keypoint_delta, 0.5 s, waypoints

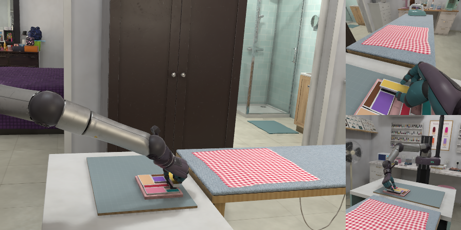R 31 554 1360, -18 81 56, 96 2 28, 10, tips 15 29 125, 15 63 126, 6 45 66, -10 41 58, -21 41 53. Base. Camera 604, 1 23 97, 100 -6 0

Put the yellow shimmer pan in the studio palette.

R496504504514505497495504491t501509498i501492498m500500500r500500500l500500500 B500500500
